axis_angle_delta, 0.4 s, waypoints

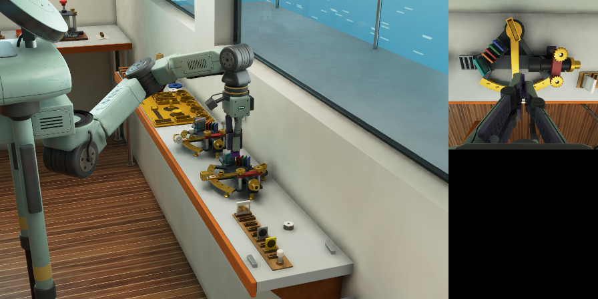R 658 -113 130, 0 -1 -100, -10 -100 1, 3. Base. Camera -29 -1547 776, 38 84 -38, 91 -41 1

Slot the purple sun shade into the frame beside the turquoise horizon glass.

position: 2.7 11.0 -0.4; rotation: 0.95 0.30 -0.04 0.6; gripper: 0.0
base: 0.0 0.0 0.0
